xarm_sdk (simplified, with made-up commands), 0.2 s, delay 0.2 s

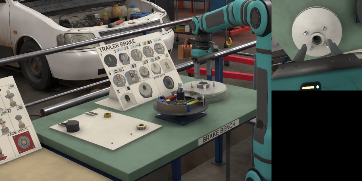R 477 -384 905, -1 1 -100, 28 96 0, 71. Camera -313 1446 1466, 51 -81 -30, -85 -52 -5
arm.set_servo_cartesian([477.4, -383.5, 904.6, 179.7, -0.4, 163.8])
arm.set_gripper_position(550)

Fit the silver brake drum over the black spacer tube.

arm.set_servo_cartesian([477.5, -383.0, 897.0, 179.8, -0.3, 163.8])
